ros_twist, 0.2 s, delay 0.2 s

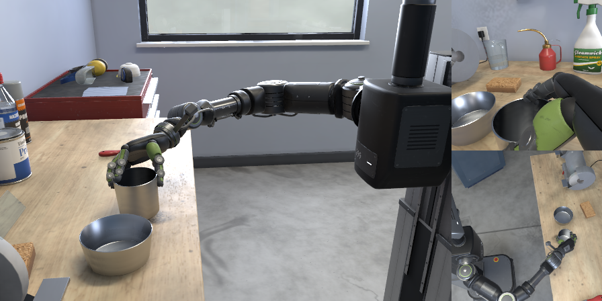R 625 14 84, 3 79 -62, 99 8 15, 75, tips 16 1 113, 25 87 113, 6 98 114, -12 93 111, -28 86 96. Camera 520 796 435, -10 -93 -35, -99 11 0

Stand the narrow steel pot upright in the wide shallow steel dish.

twist: {linear: {x: 0.009, y: 0.059, z: 0.139}, angular: {x: 0.00, y: 0.00, z: 0.00}}
gripper: {position: 0.060}
thumb: {thumb_x: 0.000, thumb_y: 0.000, thumb_z: 0.000}
index: {index_x: 0.000, index_y: 0.000, index_z: 0.000}
middle: {middle_x: 0.000, middle_y: 0.000, middle_z: 0.000}
ring: {ring_x: 0.000, ring_y: 0.000, ring_z: 0.000}
little: {little_x: 0.000, little_y: 0.000, little_z: 0.000}
